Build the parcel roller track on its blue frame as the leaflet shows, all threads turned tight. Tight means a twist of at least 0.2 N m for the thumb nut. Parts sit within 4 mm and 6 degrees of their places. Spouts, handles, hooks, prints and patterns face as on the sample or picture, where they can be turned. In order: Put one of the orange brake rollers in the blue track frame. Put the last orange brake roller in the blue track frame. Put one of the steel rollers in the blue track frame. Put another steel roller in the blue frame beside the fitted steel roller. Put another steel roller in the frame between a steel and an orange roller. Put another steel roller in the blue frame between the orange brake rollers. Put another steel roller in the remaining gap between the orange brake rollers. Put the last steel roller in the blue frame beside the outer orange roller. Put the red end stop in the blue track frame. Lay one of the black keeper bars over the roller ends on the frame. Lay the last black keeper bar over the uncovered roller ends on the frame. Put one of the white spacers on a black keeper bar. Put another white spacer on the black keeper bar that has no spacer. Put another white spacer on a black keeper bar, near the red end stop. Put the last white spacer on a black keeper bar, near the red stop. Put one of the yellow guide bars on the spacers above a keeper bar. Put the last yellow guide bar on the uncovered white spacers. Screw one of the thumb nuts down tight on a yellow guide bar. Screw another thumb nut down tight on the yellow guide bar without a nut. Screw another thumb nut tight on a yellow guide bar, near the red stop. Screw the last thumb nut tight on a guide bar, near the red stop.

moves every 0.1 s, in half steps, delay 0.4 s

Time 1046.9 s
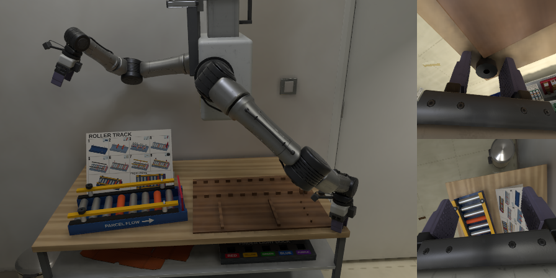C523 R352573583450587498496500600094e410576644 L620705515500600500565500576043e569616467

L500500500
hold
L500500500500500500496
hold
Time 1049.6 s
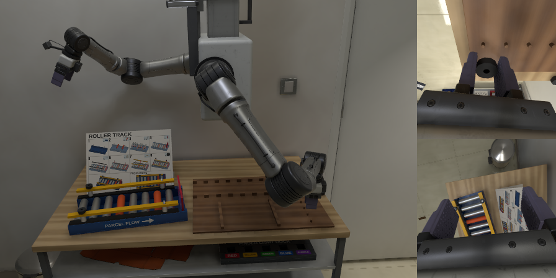C523 R352573583450587498496500600094e410576644 L591686526500600500510500599028e554622455

L398492537500462500500e486520517
L396492537500462500500e487524520
L396490537500462500500e489528526
L398490537501462502500e489530533
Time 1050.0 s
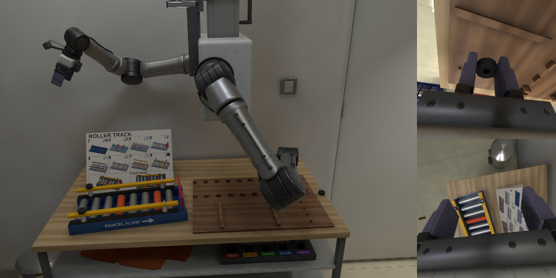C523 R352573583450587498496500600094e410576644 L568683533500600500481500598028e550625454

L398490537501462502500e487532539
L396492537500462500500e485536546
L396492537500462500500e485538555
L396490537500462500500e482538560
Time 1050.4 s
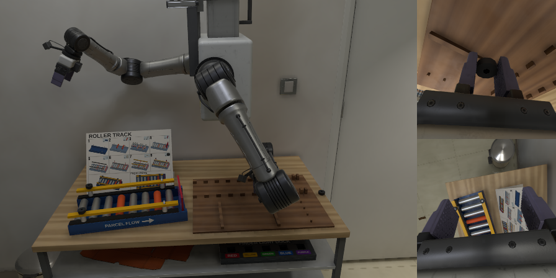C523 R352573583450587498496500600094e410576644 L546681542501600500454500589028e547630459

L398490537500462500500e480538565
L396492537501462502500e476538572
L396492537499462502500e470538576
L398490537500462500500e466534581
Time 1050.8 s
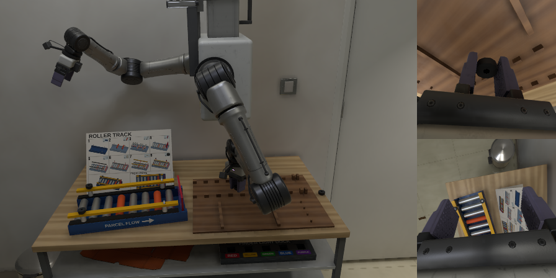C523 R352573583450587498496500600094e410576644 L523679549500600500430500572028e544637469

L398490537500464500500e462530582
L396490537500462500500e456526584
L396492537500462500500e452522585
L396494537501462502500e448518584
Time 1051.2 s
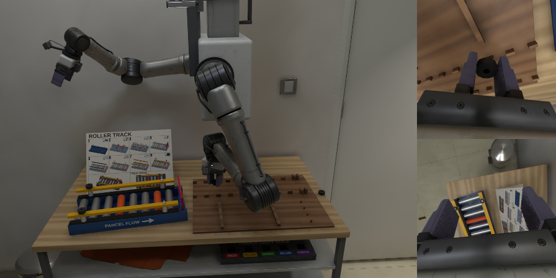C523 R352573583450587498496500600094e410576644 L501677557500600500413500549028e538646484

L398494537499462502500e445514583
L396496537498462501500e441508582
L396496537500462500500e438502579
L405498532501462502500e443498569
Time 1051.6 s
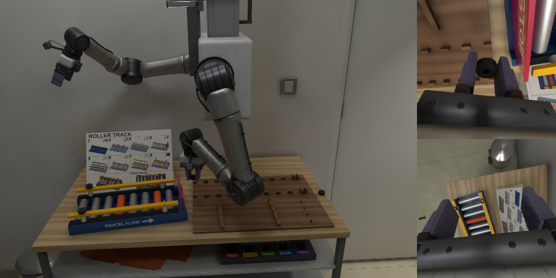C523 R352573583450587498496500600094e410576644 L478676565501600500403501522028e529652502

L419498528501462502500e445496554
L445500518501468502500e460496533
L469500509501474502500e473498514
L489500503500484500500e486500502
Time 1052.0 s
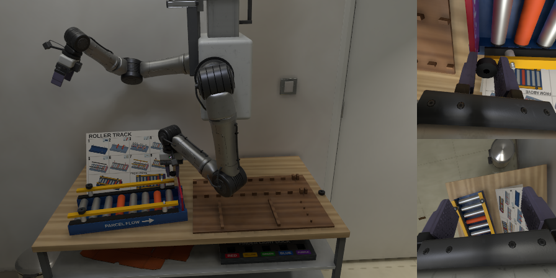C523 R352573583450587498496500600094e410576644 L456675574501600500400501493028e516653520

L496500501500494500500
hold
hold
L502512499
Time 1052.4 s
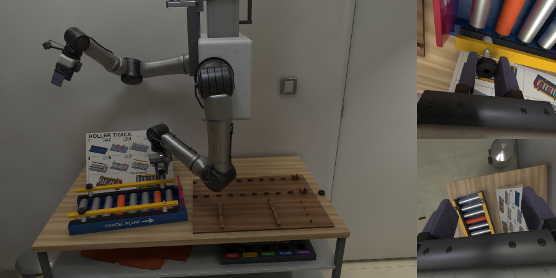C523 R352573583450587498496500600094e410576644 L445675577500600500404500471028e507653529

L502522499
L500528500
L500526500
L500520500
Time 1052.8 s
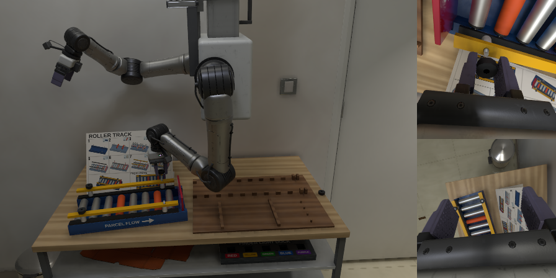C523 R352573583450587498496500600094e410576644 L445675577500600500405500470028e506653529

L500516500
hold
hold
hold
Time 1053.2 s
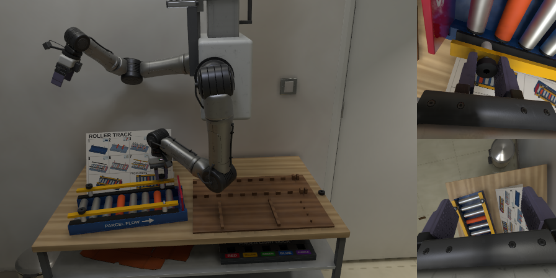C523 R352573583450587498496500600094e410576644 L445681577500600500405500470028e508653528

L500500500500544500500e472506469
L500500500500588500500
L499500498500606500500
L500500500500606500500e432502439
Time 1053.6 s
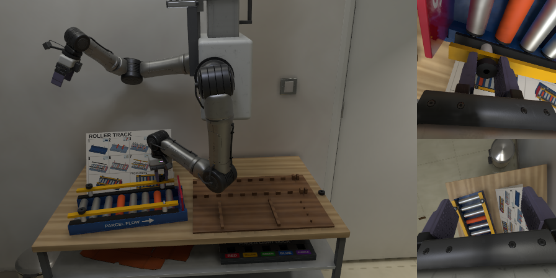C523 R352573583450587498496500600094e410576644 L445682577500600500405500470028e508653527

L500500500500608500500
L500500500500608500500
L500500500500608500500
L500500500501606502500e426482455
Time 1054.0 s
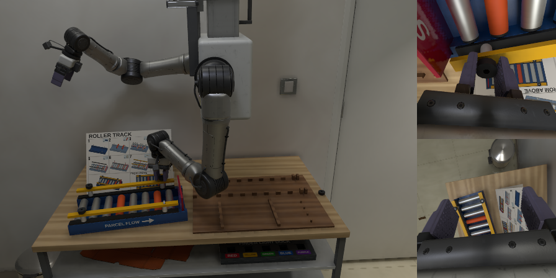C523 R352573583450587498496500600094e410576644 L445682577500600500405500531028e499654519

L500500500501606502500
L500500500500606500500
L500500500500606500500
L500500500500606500500
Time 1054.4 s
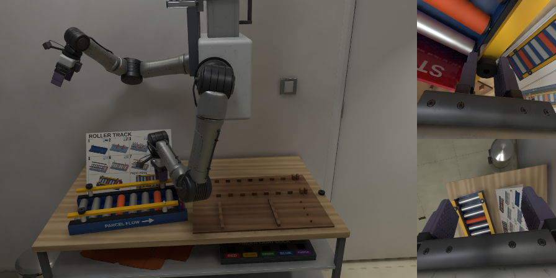C523 R352573583450587498496500600094e410576644 L445682577500600500457500590028e485653508

L500500500500608500500
L500500500500608500500e430460483
L500500500500606500500
L500500500500606500500
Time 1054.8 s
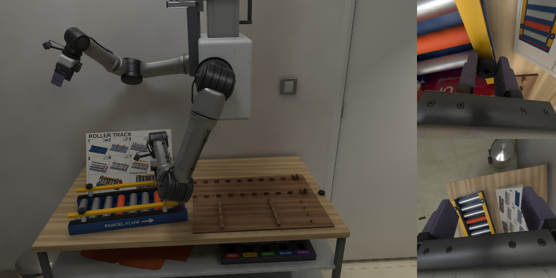C523 R352573583450587498496500600094e410576644 L445682577500600500534500594028e470648500

L500500500501606502500
L500500500501606502500
L500500500500606500500
L500500500500606500500
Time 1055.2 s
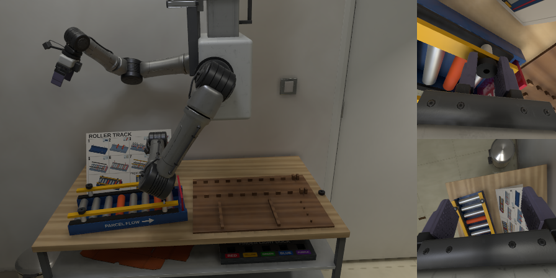C523 R352573583450587498496500600094e410576644 L445682577500600500591500541027e455640496

L502500499500606500500
L502500499501608502500
L502500499501608502500
L502500499500606500500
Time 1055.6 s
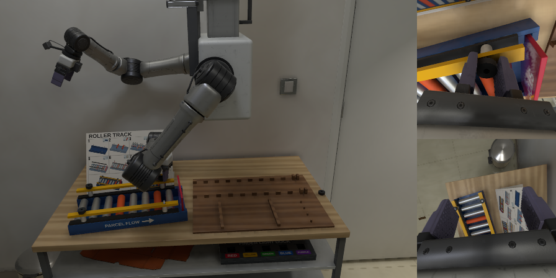C523 R352573583450587498496500600094e410576644 L445682577500600500593500463027e443631496

L502500499500606500500
L502500499500606500500
L502500499498608501500
L502500499498608501500
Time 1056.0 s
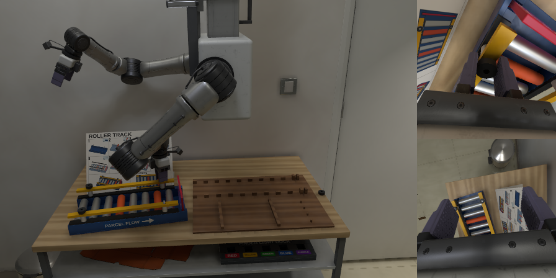C523 R352573583450587498496500600094e410576644 L445682577500600501538501408027e434621498

L502500499500606500500
L502500499500606500500
L500500500500608500500
L500500500500608500500
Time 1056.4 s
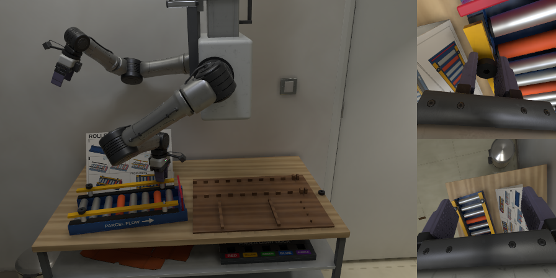C523 R352573583450587498496500600094e410576644 L445682577500600500470500405027e426611502

L500500500501608502500
L500500500500598500510
L500500500500562500500
hold
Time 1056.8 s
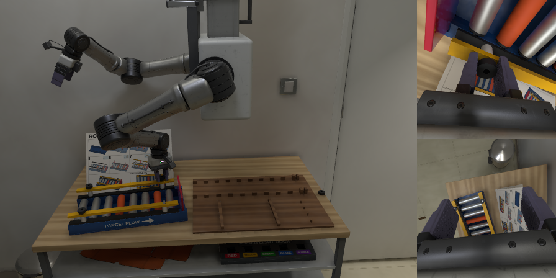C523 R352573583450587498496500600094e410576644 L445683577500600500406500465027e420600508

hold
L500498500500492500500
L500498500500454500500
L501500502500414500500
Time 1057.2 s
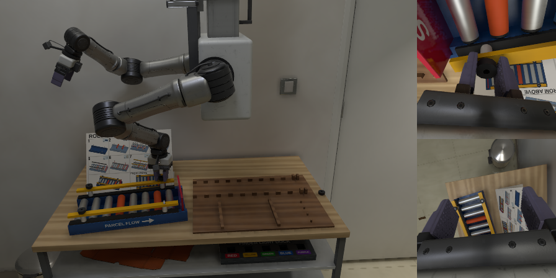C523 R352573583450587498496500600094e410576644 L445683577500600500402500522032e417591515

L500502500500394500500
L500500500500390500500
L500500500500392500500
L500500500500392500500
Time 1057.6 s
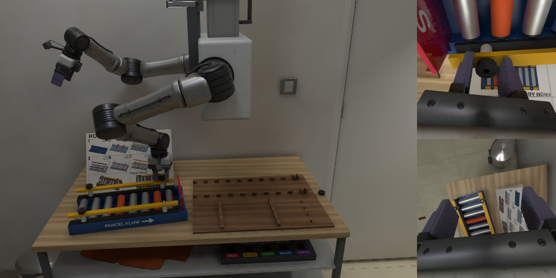C523 R352573583450587498496500600094e410576644 L445682577500600500400500499037e417593514

L500500500500390500500
L500500500500390500500
L500502500500390500500
L500502500498392501500
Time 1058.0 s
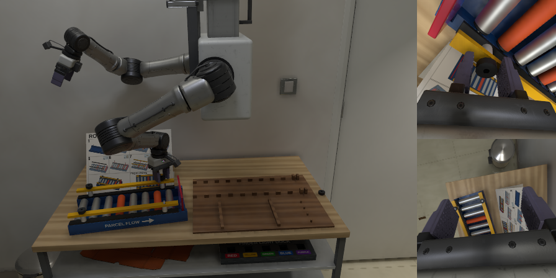C523 R352573583450587498496500600094e410576644 L445682577500600500425500434037e421603506

L500500500498392501500
L501500502500390500500
L502500499500390500500
L502500499500392500500
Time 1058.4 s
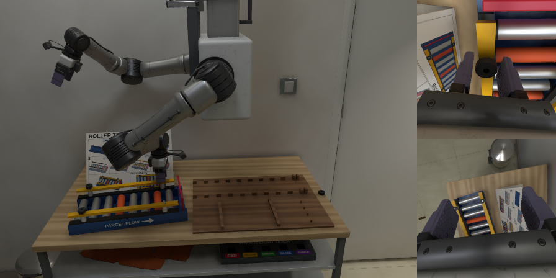C523 R352573583450587498496500600094e410576644 L445682577500600500508500400037e428614500

L500500500501392502500
L498502501501392502500
L500502500500390500500
L500500500500390500500e551540504
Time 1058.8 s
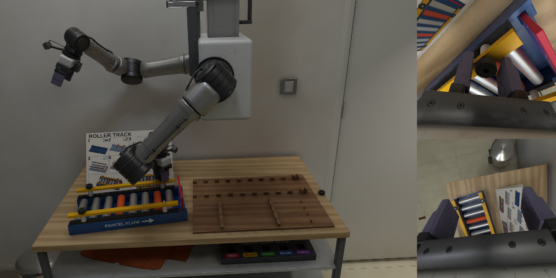C523 R352573583450587498496500600094e410576644 L445682577501600500579500438037e437625497

L500500500500390500500
L501500502500392500500
L502500501500392500500
L501500502500392500500
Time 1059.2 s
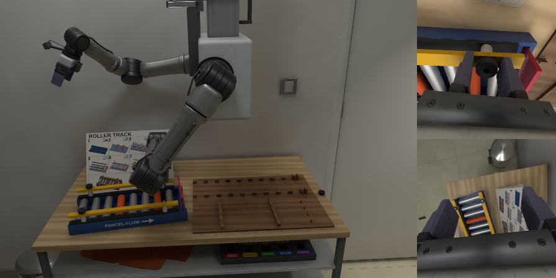C523 R352573583450587498496500600094e410576644 L445682577500600500599500515037e448635495

L500500500500392500500
L500500500500390500500e563530523
L500500500500390500500
L500500500498392501486
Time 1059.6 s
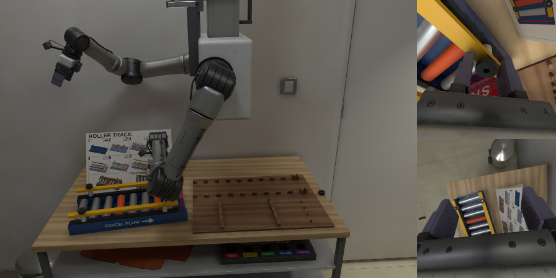C523 R352573583450587498496500600094e410576644 L445682577500600500557500582037e461643497

L501500502498392501500
L500500500500398500500e563514537
L499500498500436500500
L499500498
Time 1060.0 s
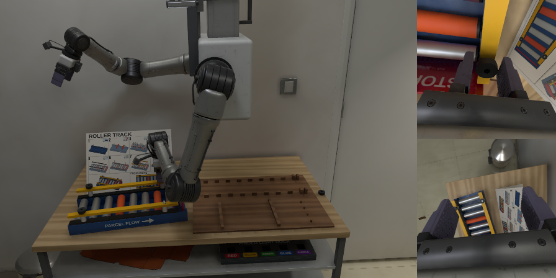C523 R352573583450587498496500600094e410576644 L445682577500600500478500598037e475650502

hold
hold
hold
hold
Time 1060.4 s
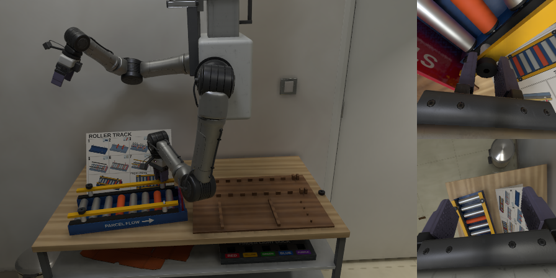C523 R352573583450587498496500600094e410576644 L445682577500600500427500569028e488653510

L500500500500546500500
L500500500500590500500
L499500498500608500500
L499500498501610502500e425476460
L498500499501610502500
L498500499500610500500
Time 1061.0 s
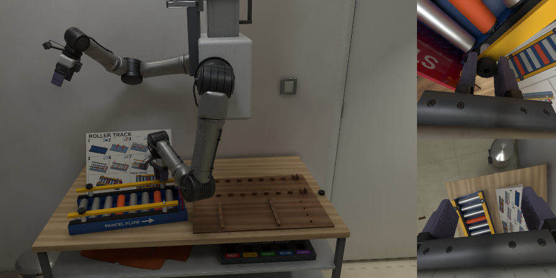C523 R352573583450587498496500600094e410576644 L445682578500600500437500578027e486653509

L498500501500610500500
L498502501500610500500
L498502501500610500500e430458483
L498502501500610500500
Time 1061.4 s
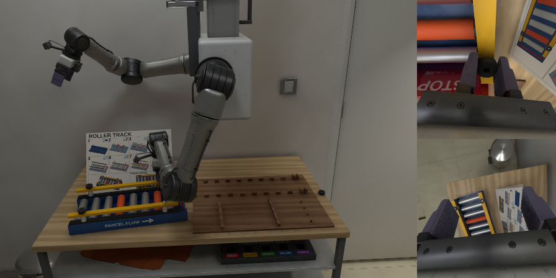C523 R352573583450587498496500600094e410576644 L445682577500600500513500599027e471648501

L500502500500610500500
L501502502500610500500
L501502502500610500500
L501502502502610499500
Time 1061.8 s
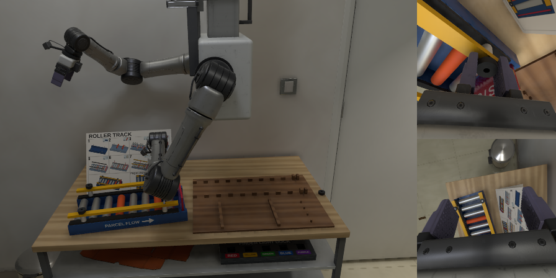C523 R352573583450587498496500600094e410576644 L445682577500600500582500558027e456640496

L501502502502610499500
L501502502500610500500
L502502501500608500500
L502502501500610500500
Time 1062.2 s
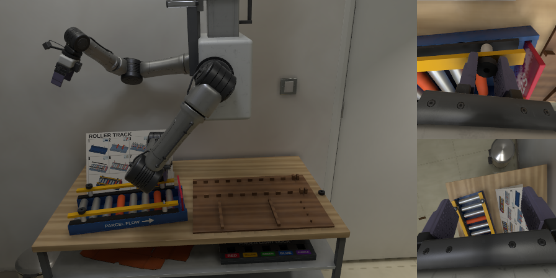C523 R352573583450587498496500600094e410576644 L445682577500600500598500480027e444631496

L502502501500610500500
L502502499500608500500
L502502499500608500500e462446526
L502502499500610500500
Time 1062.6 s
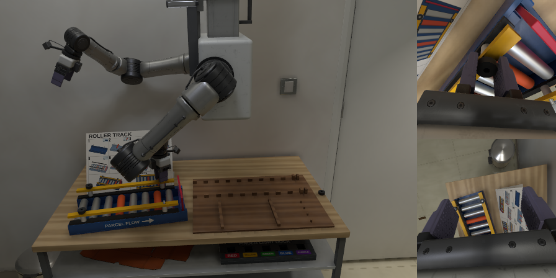C523 R352573583450587498496500600094e410576644 L445682577500600500552500415027e434621498

L502502499500610500500
L502502499500610500500
L501502498500610500500
L501502498500608500500
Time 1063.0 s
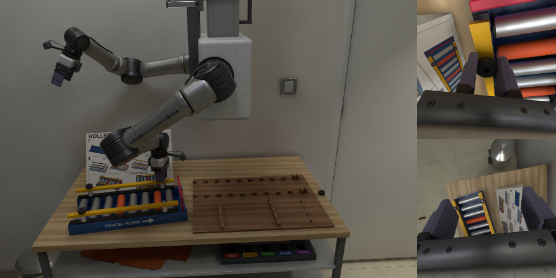C523 R352573583450587498496500600094e410576644 L445683577500600500473500404027e425610503

L501502498500610500500
L501502498500602500510
L501502498500564500500
hold
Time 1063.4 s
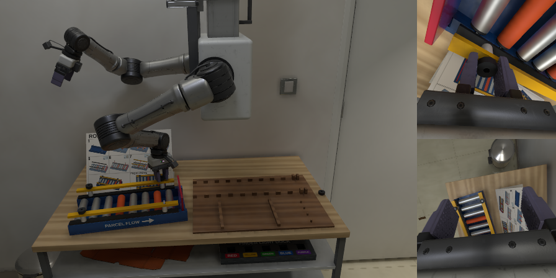C523 R352573583450587498496500600094e410576644 L445683578500600500411500454027e419599509

hold
hold
hold
L500498500500492500500
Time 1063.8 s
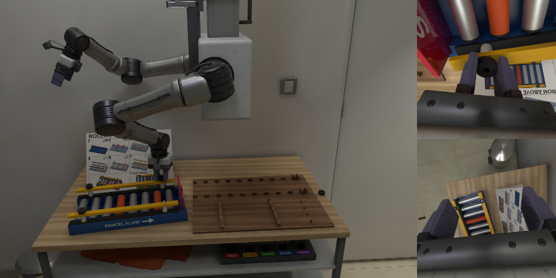C523 R352573583450587498496500600094e410576644 L445683578500600500402500520027e416590516

L500500500500454500500
L501500502500414500500
L500500500500394500500
L500500500500390500500
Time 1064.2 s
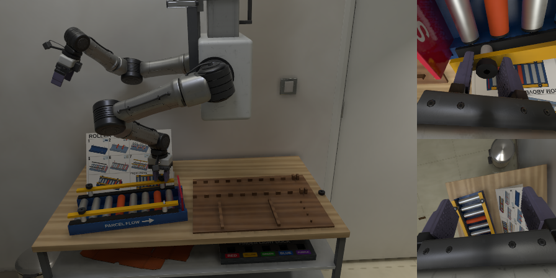C523 R352573583450587498496500600094e410576644 L445683577500600500402500522037e416590516

L500500500500392500500
L500502500500392500500
L500502500500392500500
L500500500500390500500
